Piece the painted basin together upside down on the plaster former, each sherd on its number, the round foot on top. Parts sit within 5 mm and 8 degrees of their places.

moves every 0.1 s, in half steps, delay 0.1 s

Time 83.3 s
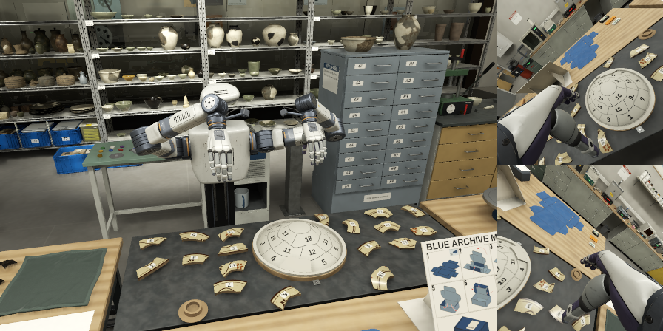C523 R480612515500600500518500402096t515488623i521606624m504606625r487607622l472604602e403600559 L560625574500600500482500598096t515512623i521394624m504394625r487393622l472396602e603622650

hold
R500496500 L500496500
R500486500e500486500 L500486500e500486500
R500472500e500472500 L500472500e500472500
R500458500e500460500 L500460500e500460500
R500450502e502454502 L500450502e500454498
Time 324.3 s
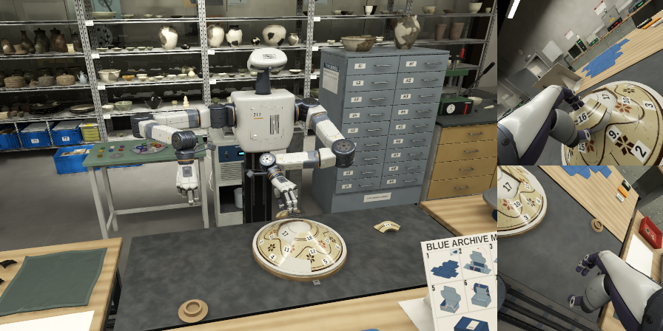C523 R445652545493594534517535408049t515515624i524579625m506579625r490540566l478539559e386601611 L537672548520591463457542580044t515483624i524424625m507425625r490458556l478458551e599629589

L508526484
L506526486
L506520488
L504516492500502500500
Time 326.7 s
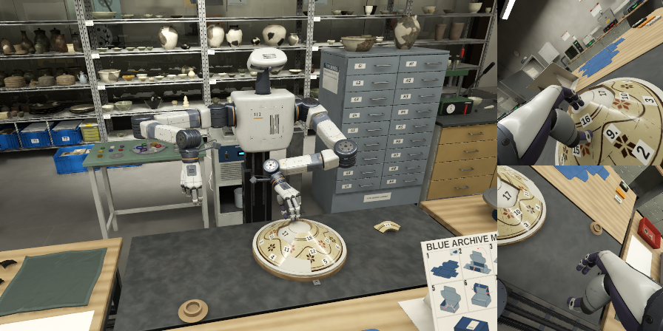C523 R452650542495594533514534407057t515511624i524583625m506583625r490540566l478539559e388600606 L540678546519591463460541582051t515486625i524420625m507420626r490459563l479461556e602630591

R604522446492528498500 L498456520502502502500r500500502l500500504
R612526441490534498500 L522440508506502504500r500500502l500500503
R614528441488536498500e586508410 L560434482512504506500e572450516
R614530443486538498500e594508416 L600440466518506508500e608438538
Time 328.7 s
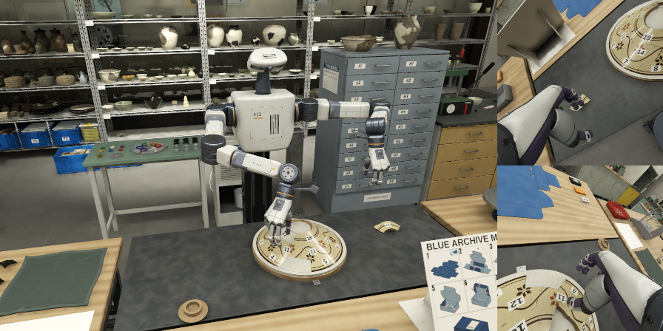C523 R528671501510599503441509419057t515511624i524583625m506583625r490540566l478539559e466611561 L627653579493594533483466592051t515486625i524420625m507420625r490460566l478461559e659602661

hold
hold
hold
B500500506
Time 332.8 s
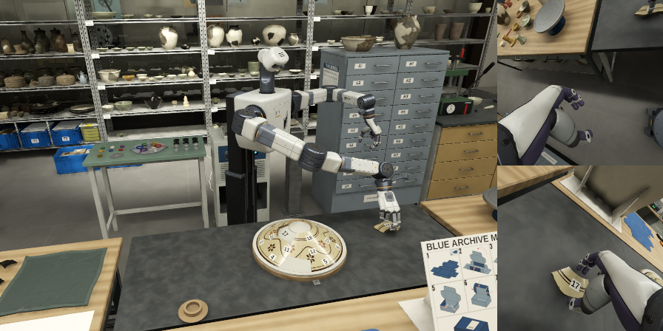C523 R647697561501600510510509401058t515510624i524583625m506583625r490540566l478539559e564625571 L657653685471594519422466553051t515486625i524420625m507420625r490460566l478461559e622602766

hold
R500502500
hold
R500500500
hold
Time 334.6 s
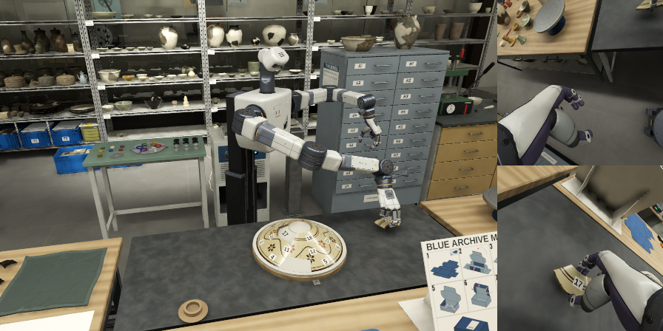C523 R646691561499599512515512402046t515516625i524577626m506577625r490540561l479540555e563622569 L658653685471594519422466553051t515486625i524420625m507420625r490460566l478461559e622602766

R448440476540434514500e432466414
R444452474544422508500t501512498r500501497l500501498
R446462476546418498500
R448468480546416488500
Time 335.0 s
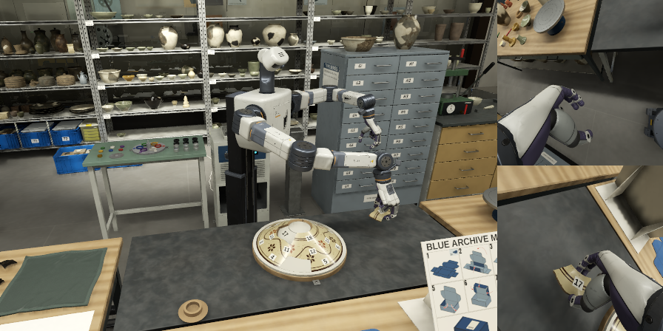C523 R635679557480592533555539426046t515516625i524577626m506577625r490541558l479540553e550616553 L657653685471594519422466553051t515486625i524420625m507420625r490460566l478461559e622602766

R448472480544418478500r499501499l500501499
R446472480540418468500
R444474480536424460500
R442472480526426448500r500501499l500501499
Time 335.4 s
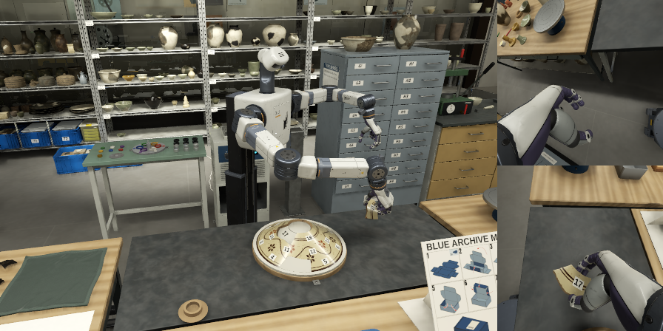C523 R624673554472585545590539481046t515516624i524577626m506577625r490542557l478541552e535620543 L657653685471594519422466553051t515486625i524420625m507420625r490460566l478461559e622602766

R438470482512432438500e408530472
R436468484496440430500e394526472
R432468484484448428500e384524479
R434472486476456432500e390520486
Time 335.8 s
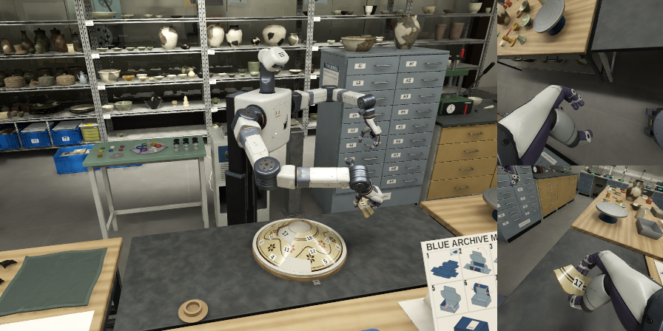C523 R612667550492592539596497527046t515516624i524577626m506577625r490542556l478542551e516626538 L657653685471594519422466553051t515486625i524420625m507420625r490460566l478461559e622602766

R438474488472464440500
R446480490474472454500
R454486490480480464500
R470494492488486478500
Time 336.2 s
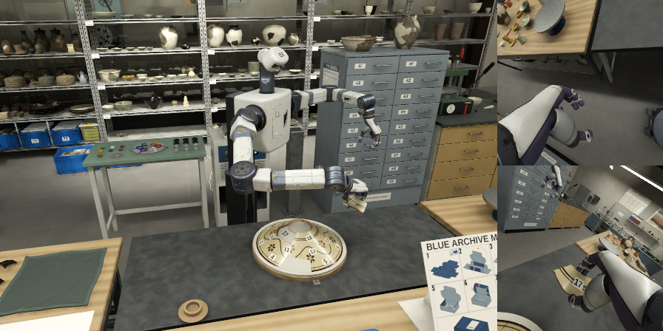C523 R601662547522595522580470552046t515516624i524577626m506576625r490542556l478542551e495629536 L657653685471594519422466553051t515486625i524420625m507420625r490460566l478461559e622602766

R486498496494494490500
hold
hold
hold
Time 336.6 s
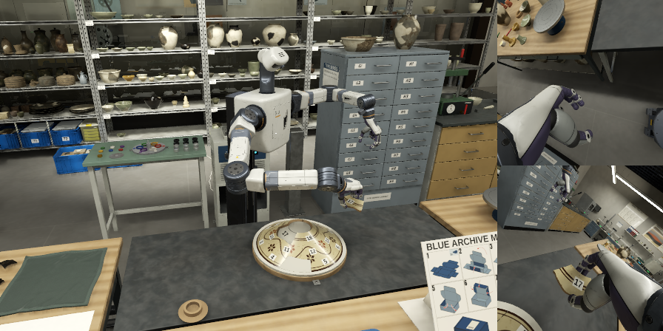C523 R598661546528594519575466557046t515516624i524577626m506576625r490542556l478542551e489629536 L657653685471594519422466553051t515486625i524420625m507420625r490460566l478461559e622602766

B499499499
B494494491
B484484478
B474473463
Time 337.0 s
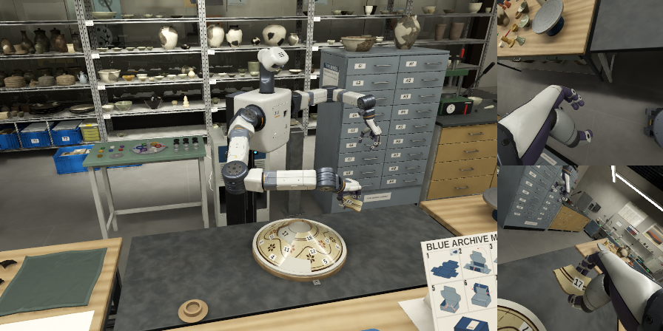C523 R595662545527594519576467555046t515516624i524577626m506576625r490542556l478542551e487629536 L656653683471594519423465554051t515486625i524420625m507420625r490460566l478461559e621602765

B466464451
B462458444
B463456444
B469459449
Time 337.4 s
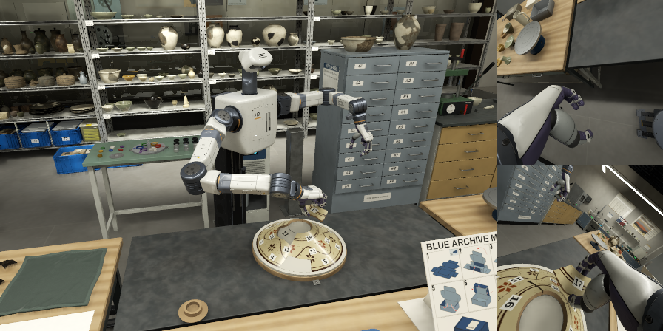C523 R554662530530594515584466544046t515516624i524577626m506576625r490542556l478542551e451629537 L634652657475594523432466564051t515486625i524420625m507420625r490460566l478461559e614602746

B477467460
B486478473
hold
hold
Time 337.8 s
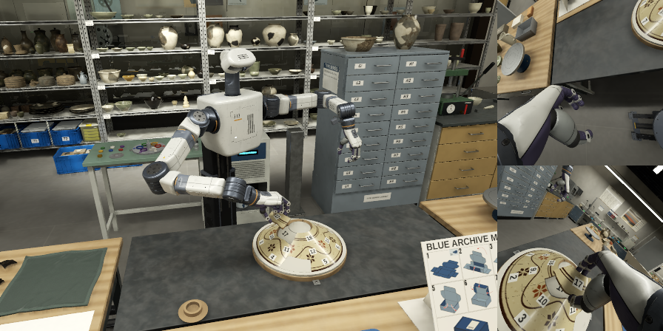C523 R523661521532594511587466534046t515516624i524577626m506576625r490542556l478542551e417629540 L617652639478594526439466571051t515486625i524420625m507420625r490460566l478461559e605602728

hold
R506500502
hold
hold
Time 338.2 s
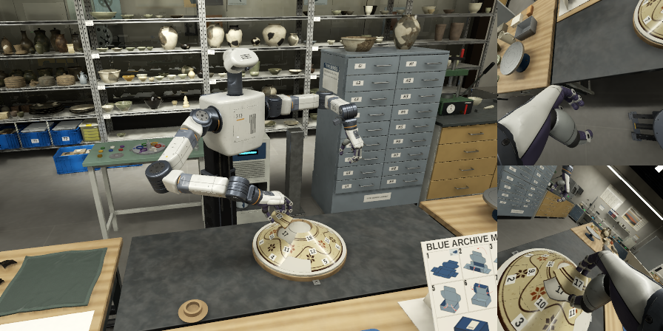C523 R526662522531594511588467535046t515516624i524577626m506576625r490542556l478542551e417629540 L619653640477594526439466571051t515486625i524420625m507420625r490460566l478461559e605602728

hold
hold
hold
hold
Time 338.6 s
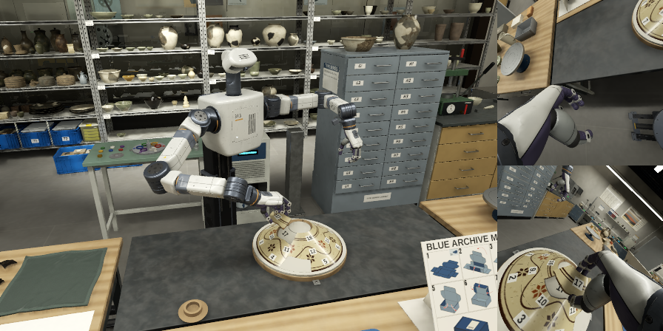C523 R525662521532594511588466535046t515516624i524577626m506576625r490542556l478542551e417629540 L618653640477594526439466571051t515486625i524420625m507420625r490460566l478461559e605602728

R498502500
R500514500
R504528502500500498500
R508538504502500498500
